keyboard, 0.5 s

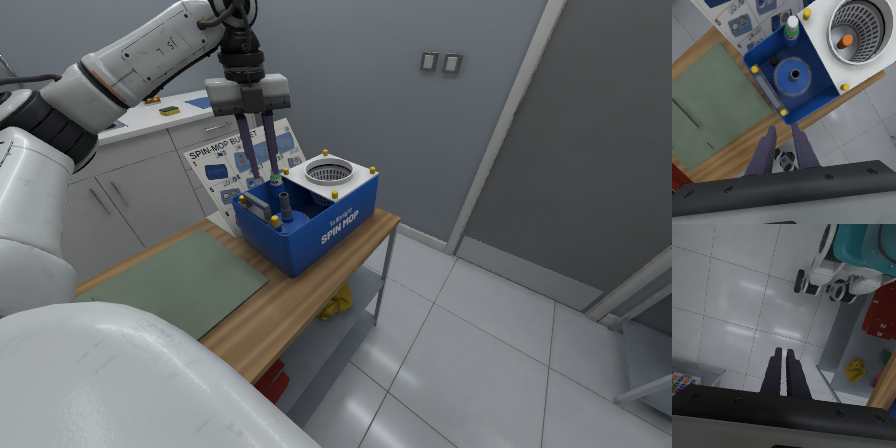R 395 259 -2, -1 100 1, -86 -2 51, 9. L -148 241 464, 0 100 0, 91 0 41, 29. Base. Head 34 40. Camera 568, 0 65 76, 100 0 0

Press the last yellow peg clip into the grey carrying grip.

esc
